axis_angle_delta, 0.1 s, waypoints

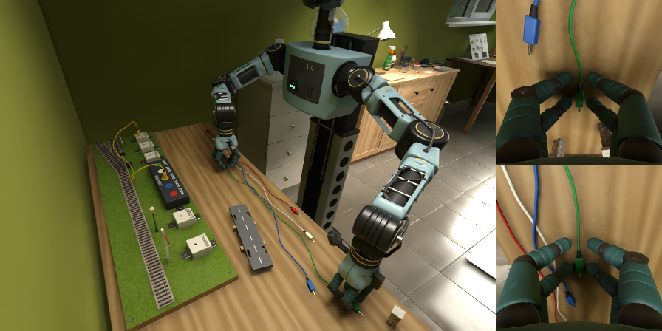R 434 -31 25, -1 0 -100, 99 -11 -1, 18, tips 19 -17 131, 19 17 131, -19 17 131, -19 -17 131. L 426 603 24, 0 0 -100, -100 -3 0, 18, tips 19 17 131, 19 -17 131, -19 -17 131, -19 17 131. Base. Camera 818 783 605, -43 -72 -55, -87 50 3

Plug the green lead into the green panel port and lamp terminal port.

right position: -0.1 0.0 -0.8; rotation: 0.40 0.00 -0.92 0.4; gripper: 1.8; thumb: 0.0 0.0 0.0; index: 0.0 0.0 0.0; middle: 0.0 0.0 0.0; ring: 0.0 -0.1 0.0
left position: -0.1 0.0 -0.9; rotation: 0.96 -0.25 0.14 0.1; thumb: 0.0 0.0 0.0; index: 0.0 0.0 0.0; middle: 0.0 -0.1 0.0; ring: 0.0 0.0 0.0
base: 0.0 0.0 0.0
